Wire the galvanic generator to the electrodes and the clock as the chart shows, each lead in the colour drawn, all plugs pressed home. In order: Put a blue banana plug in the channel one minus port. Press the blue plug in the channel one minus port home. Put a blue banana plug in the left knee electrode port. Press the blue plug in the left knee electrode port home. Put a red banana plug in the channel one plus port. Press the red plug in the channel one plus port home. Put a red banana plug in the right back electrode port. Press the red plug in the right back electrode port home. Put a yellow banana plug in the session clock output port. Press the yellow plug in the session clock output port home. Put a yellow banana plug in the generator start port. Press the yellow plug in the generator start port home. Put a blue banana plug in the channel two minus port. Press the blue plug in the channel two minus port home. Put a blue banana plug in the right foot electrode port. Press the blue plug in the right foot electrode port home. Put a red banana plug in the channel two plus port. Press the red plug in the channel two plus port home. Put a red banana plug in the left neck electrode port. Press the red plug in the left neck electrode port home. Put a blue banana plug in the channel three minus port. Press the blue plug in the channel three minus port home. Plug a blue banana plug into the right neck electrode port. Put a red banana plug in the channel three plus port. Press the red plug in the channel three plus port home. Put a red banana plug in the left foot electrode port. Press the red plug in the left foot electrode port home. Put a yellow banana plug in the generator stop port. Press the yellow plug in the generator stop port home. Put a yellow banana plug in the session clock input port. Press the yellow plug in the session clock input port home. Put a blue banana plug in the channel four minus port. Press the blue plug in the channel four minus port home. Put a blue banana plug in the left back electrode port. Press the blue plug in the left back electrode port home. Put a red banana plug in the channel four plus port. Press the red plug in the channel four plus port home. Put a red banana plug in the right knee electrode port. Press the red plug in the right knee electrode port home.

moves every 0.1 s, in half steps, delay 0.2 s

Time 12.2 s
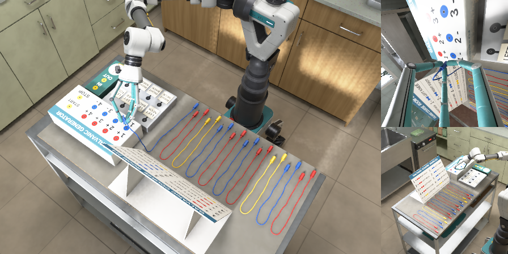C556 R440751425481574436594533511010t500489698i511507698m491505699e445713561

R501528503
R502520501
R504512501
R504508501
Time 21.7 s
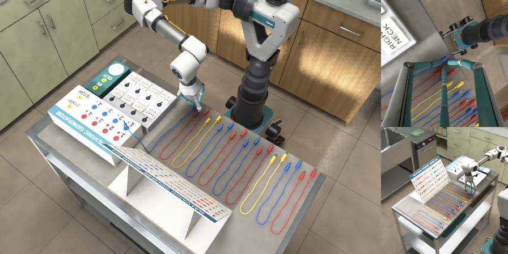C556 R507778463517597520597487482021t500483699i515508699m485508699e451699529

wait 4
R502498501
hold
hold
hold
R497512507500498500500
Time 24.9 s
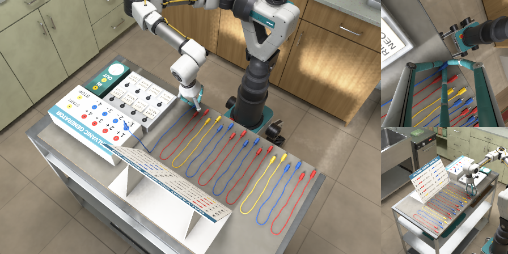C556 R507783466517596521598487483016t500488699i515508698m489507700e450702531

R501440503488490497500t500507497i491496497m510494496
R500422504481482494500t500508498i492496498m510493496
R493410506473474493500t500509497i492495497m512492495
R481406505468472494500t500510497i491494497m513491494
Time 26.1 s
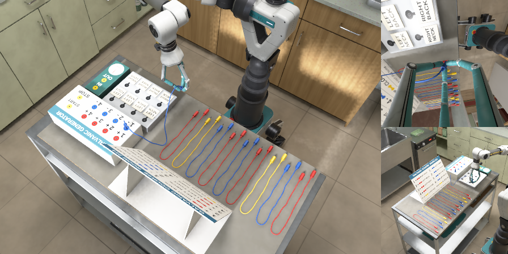C556 R488753465521597486594483529008t500491698i510506698m492505699e446699563

R404494498465472506500m518485491
R404492498465472507500
R404494498465472507500e509524564
R403492500464474509500
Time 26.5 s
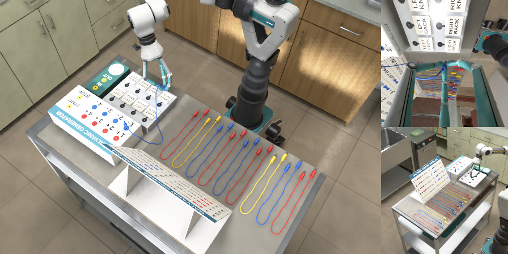C556 R472752464523593472589491545008t500491698i510506698m492505699e446703573

R403496500466474510500
R403496500465474512500
R404502498464474514500
R404510498464476514500
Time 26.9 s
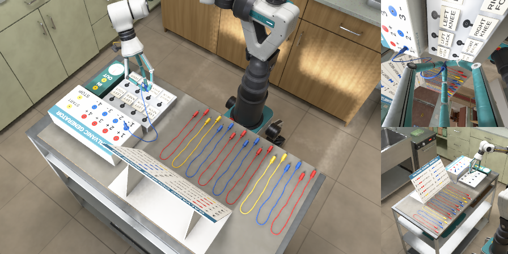C556 R455751463525587457580506559008t500491698i510506698m492505699e448707583

R412528499466480515500i485490494m518484491
R421546499471482512500
R447564498482488508500
R468568498e501518503
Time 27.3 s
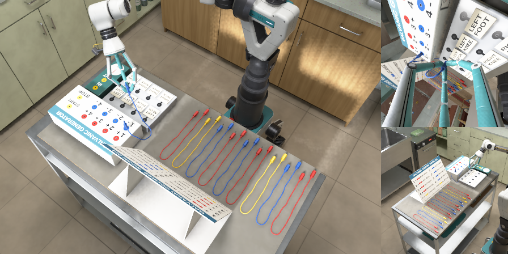C556 R438752462526578444569525568008t500491698i510505698m492505699e449712588

R490550498
R500524500499502502500
hold
hold
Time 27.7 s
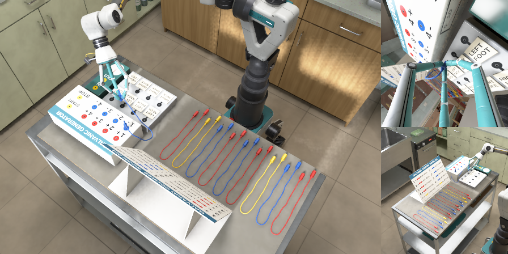C556 R430763461527574439565533569008t500491698i510505698m492505699e449715589

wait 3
R502496501
hold
Ri486490494m517484490
hold
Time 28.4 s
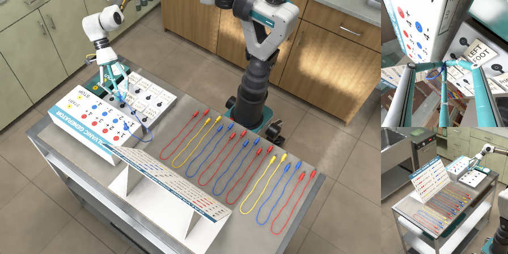C556 R430764461526575439565533568008t500491698i510505698m492505699e450715589

hold
R506498496514502503500
R507500492527506508500
R509502488537508510500
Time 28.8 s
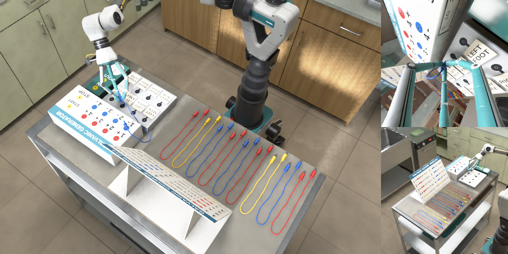C556 R430764461526575439565533568008t500490698i510505698m492504698e450715589

R507502488539510511500
R506502490541510512500
R506502490539510511500
R507504494527506508500
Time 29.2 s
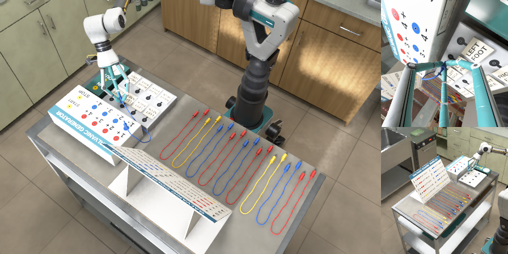C556 R430766461520585452566524571008t500490698i510505698m492504698e447713581

R505508498
R502508501504502501500
R502508501
R502506501
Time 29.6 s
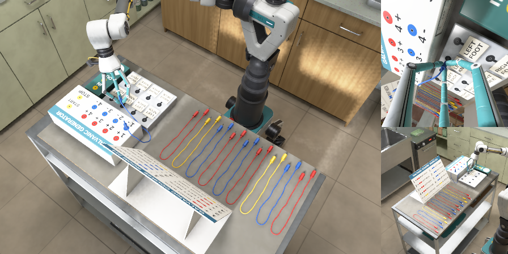C556 R430767460514593467569515571008t500490698i510505698m492504698e446711572

R504506501t499516494i487491495m517483491
R504510501
R504514500
R503514499
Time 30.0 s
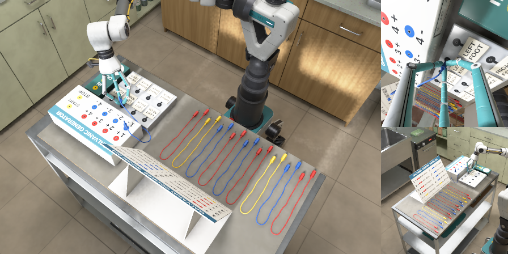C556 R430769460514594468569514571008t500490698i510505698m492504698e446712572

Rt499518493i484489493m520482489
Rt499521492i481488491m523481487
Rt499523490i478486489m526479485
Rt499523490
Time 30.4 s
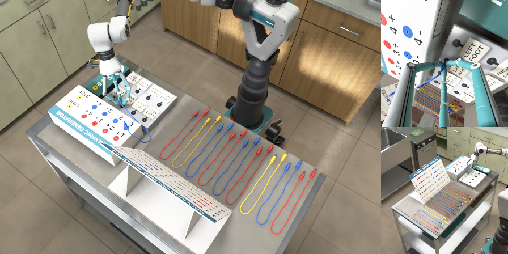C556 R430771460514593467569515571008t500490698i510504698m491503698e446712572

Ri479486490
R504510500t499522491
R504516500
R504520500
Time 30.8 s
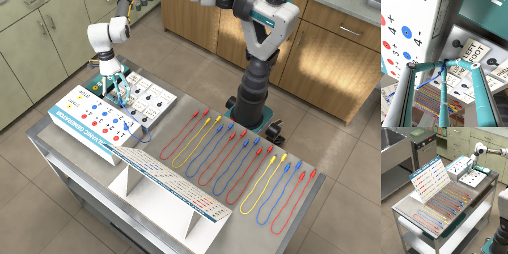C556 R430771460514593467569515571007t500490698i510504698m491503698e446712572

Rt499516494i485489493m520484490
R504508500t500506498i495496498m507495497e499496497
R504498500t500499500i501500500m500501500
R504496500i501501500m499501500
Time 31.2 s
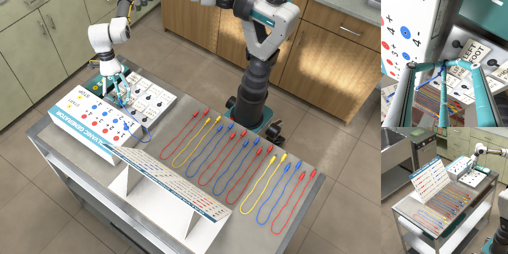C556 R430772460513593467569515571007t500490698i509504697m491503698e446713572

R504492500502498501500t500499500i502501501m499501500
R505484498507496505500t500499500i502501501m499501500
R506476496514492508500t500499500i502501500m499501500
R505466493521490513500
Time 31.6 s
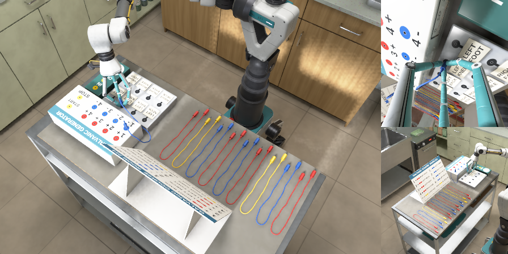C556 R430772461514594468569514571012t500488698i511505698m489504699e446712572

R505462493523488513500m499501500
R505470493523488513500t500498500i501501501m497502500
R504484495521490513500t500497501i501502502m497503501
R505494498t500497501
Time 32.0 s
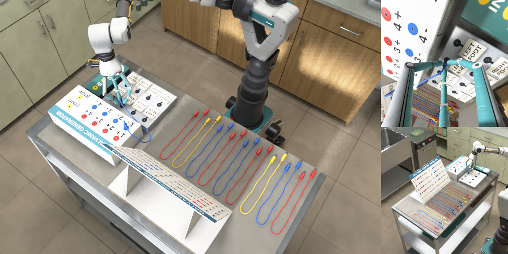C556 R430767460510597478564511576015t500487698i513506698m488505699e445708565

R504496500509496506500t500498501i501501501
R504496501
hold
R503498499
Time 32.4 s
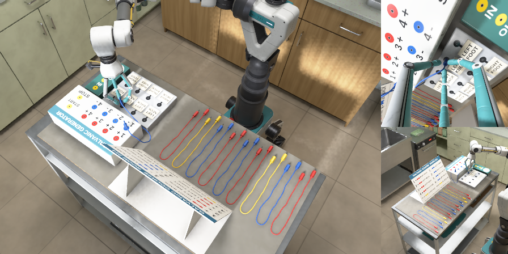C556 R430765460505599488560507580021t500483699i514508700m485508700e445706558

hold
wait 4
R504500501t500504500i496498500m504498500
R506502502t500504499i494497498m506497498
Rt500501500i498499500m502499500
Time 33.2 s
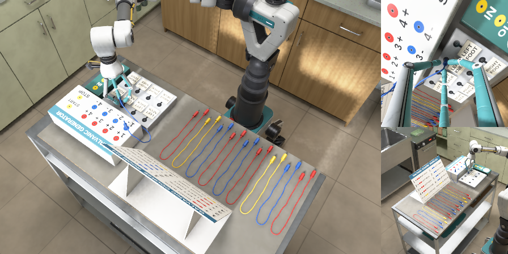C556 R430766460505599488560506580021t500483699i515508700m485508700e445706558

Rt500504500i496498500m504498500
Rt500503501
Rt500504500i496498500m504498500
Rt500505500i496498500m504498500
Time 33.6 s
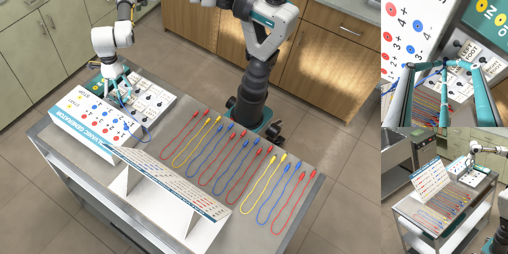C556 R430766460505599488560507580008t500489699i509505699m491505699e445706558

Rt500505500i501500500m504498500
Rt500501500i499499500m501500500
Rt500504498i493496497m505496497
Ri492495497m506496497
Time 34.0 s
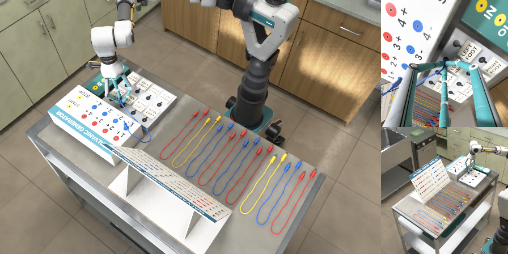C556 R430766460505599488560507580005t500492700i509505700m494504700e445706558

R503500499t500505498m506495497
R503508499m506496498
R503520499t500505498
R504530500t500506498i493495498m507496497
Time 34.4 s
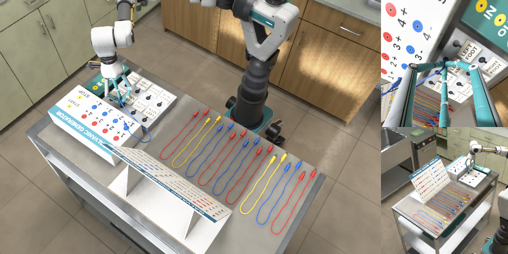C556 R430766460505599488560506580003t500492699i507504699m494504699e445706558

R504538500t500507498i492495498m508495497
R503538499m509495497
Rm509495497
Rt500508497
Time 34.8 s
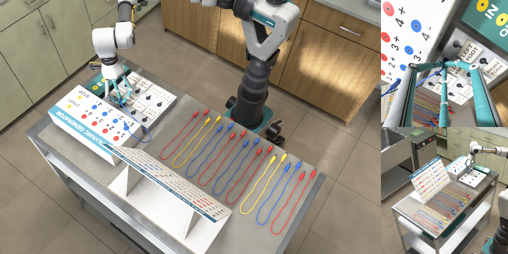C556 R430768461504599488560507580003t500491699i506504698m494503699e445707559

hold
hold
R503518499t500506498i493496499m508496498
R503508499t500500499i499500500m501500499
R503502499t500494500i506504502m494504501
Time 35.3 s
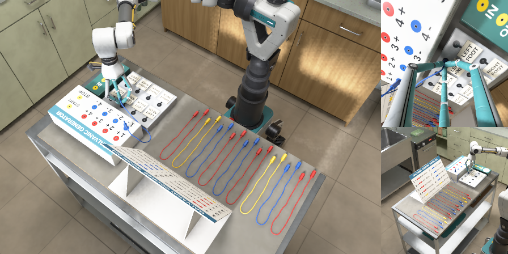C556 R430768461504599488560507580003t500491699i506504697m494503698e445708558

R504498500t500492501i509505502m491505501
R504494500t500492501i510505503m491505501
R506490500t500496500i509504502m496503500e501492507
R504468500t500499500i502501500m499501500e502480501
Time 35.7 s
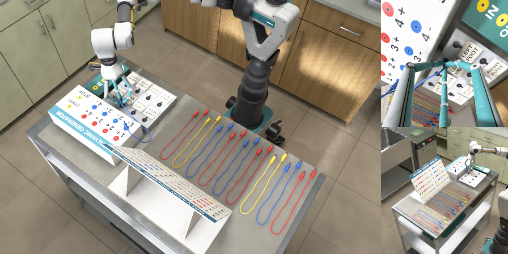C556 R430768460505599488560506580017t500484699i512507699m487507699e445707558

R504444500500502500500
R504416500501504498500i498499500
R509396499503510497500
R525382497508518497500
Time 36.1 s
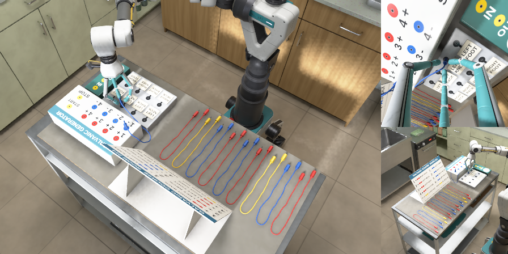C556 R430764460505599488560507580024t500482700i516509699m484509699e445705558

R545382494510526496500
R580404489513532494500e512446464
R606434488513534494500e513456467
R626468486515534495500e511466468
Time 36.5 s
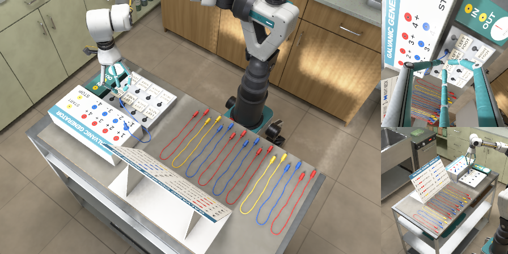C556 R435743460506599491569502572023t500482700i515509700m484509699e447694552

R633490484515534495500e510476465
R636504483515536495500e510480463
R637506486515536495500e512480459
R637508486515536495500e513482456
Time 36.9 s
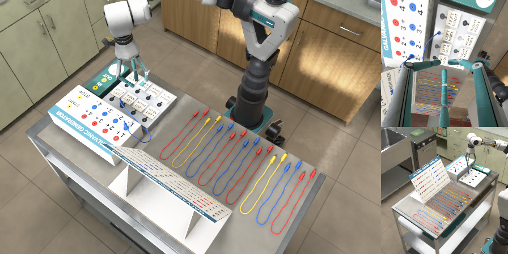C556 R456737458508600498582495556023t500482700i515509700m484509699e449688546

R638506484514534497500e516482448
R638510484514534497500e519480447
R635516485516534498500e523478442
R626536486516534498500
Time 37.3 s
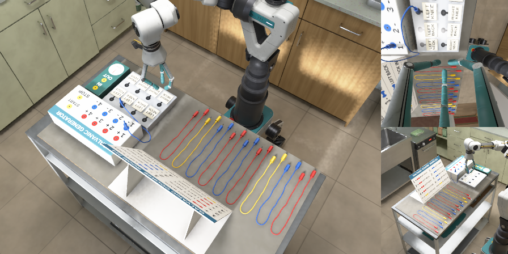C556 R477739456510599504591489539023t500482700i515509700m484509699e451685540

R613558487516534498500
R586588489515534500500
R557610492515534500500e501538460
R529624497514534501500e497550471
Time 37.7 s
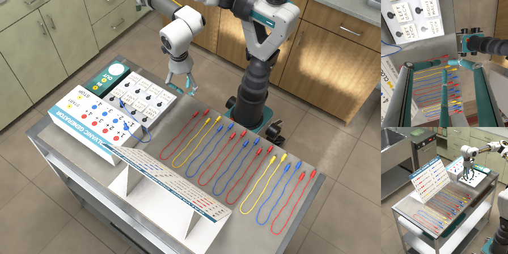C556 R499744453512599512597486518023t500482700i515509700m484509699e456682529

R512626498514532501500e494554478
R504614500512528503500e495552481
R503596499508520501500e495548485
R504560500504512501500e497530492
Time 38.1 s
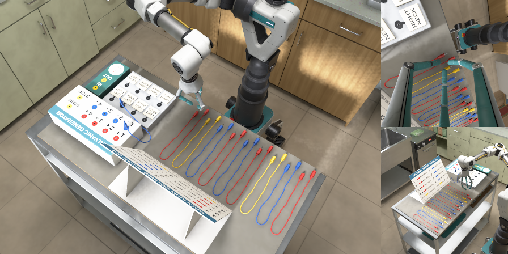C556 R506765453514597518599486497023t500482700i515509700m484509699e456690522

R504528501
hold
hold
hold
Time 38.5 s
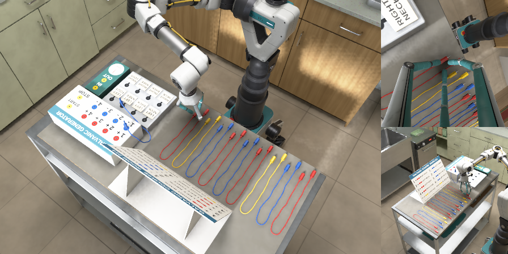C556 R506778453516597521598487487023t500482700i515509700m484509699e456695520

hold
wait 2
R499512508
R497524514500498500500
R497528514
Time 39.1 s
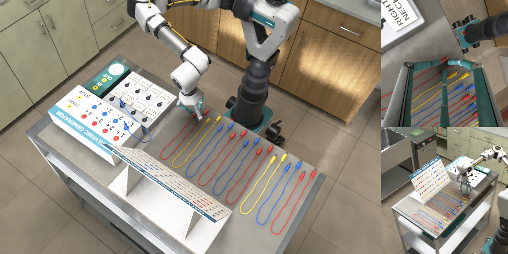C556 R506778453515597521598487487023t500482700i515509700m484509699e456696520

R501520507
R507512505
R510506508
hold
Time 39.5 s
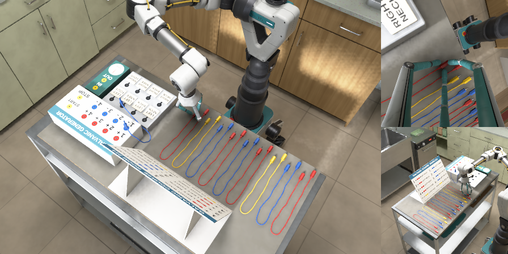C556 R506782455515597521598487488023t500482700i515508699m484509699e455698521

hold
Ri501501501
Rt500503500m502499500
Rt500505500m504497500
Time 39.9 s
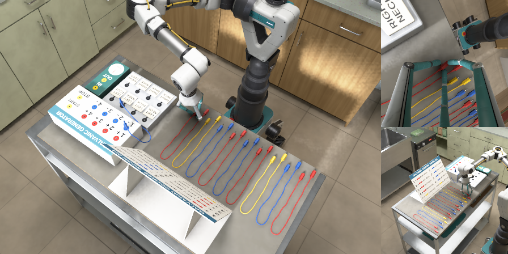C556 R506783456515597521598487488022t500482700i515508699m484509699e454698521

Rt500505500
Rt500505500m504497500
Rt500505500m504498500
Rt500503499i497498499m504498499
hold
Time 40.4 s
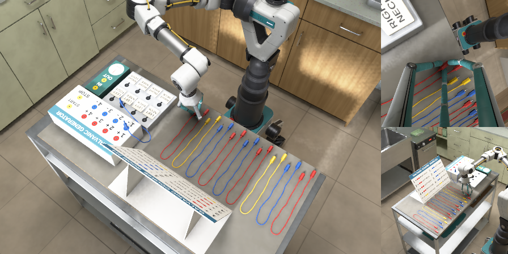C556 R506783456515597521598487488016t500488700i515508699m488507700e454698521

hold
Rm503498498
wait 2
R504484501t500508497i490495497m510494496
R504464501497500501500t500513495i483491494m517490493
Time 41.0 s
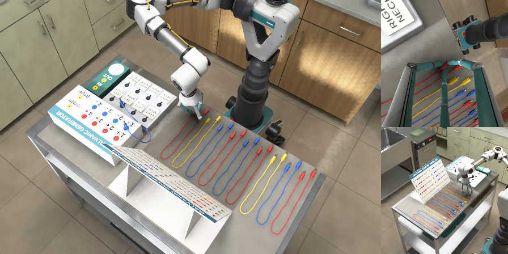C556 R506783456515597521598487488015t500488700i514508699m488507699e454698521

R504436501491496501500t500514494i482490493m518489492
R503416503483490500500t500514495i482490493m519488492e494460536
R502394505476486501500t500514494i481489492m519488491e493450551
R502380505471482502500t500515495i480488492m520487491e492446559
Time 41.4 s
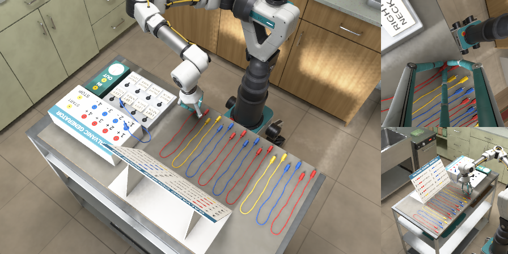C556 R506778456515597519598487489012t500490698i512507698m490506699e454696523

R497370503470482501500e492454564
R488370497469480503500e495456561
R467382487471480503500
R446396474470480505500
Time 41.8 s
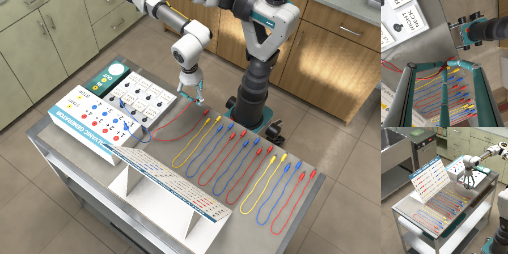C556 R506758455513599505599487500011t500491698i512507699m490506698e453687533

R421424460470480505500
R403450451469480507500
R393472444469482507500t500514495i479489491e484528539
R389484443468482509500e484532539
